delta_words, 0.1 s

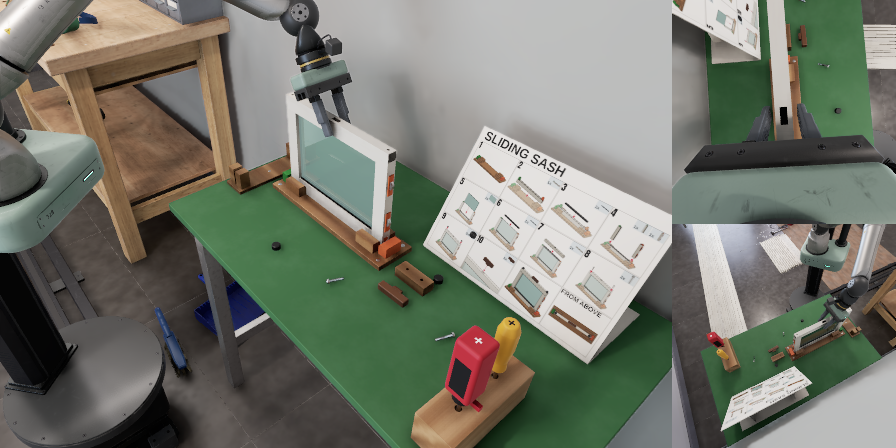R 1 507 930, 32 87 -38, -77 1 -64, 37. Base. Camera 742, 0 63 77, 100 0 0

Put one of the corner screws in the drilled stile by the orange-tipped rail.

R up 5 B500500500
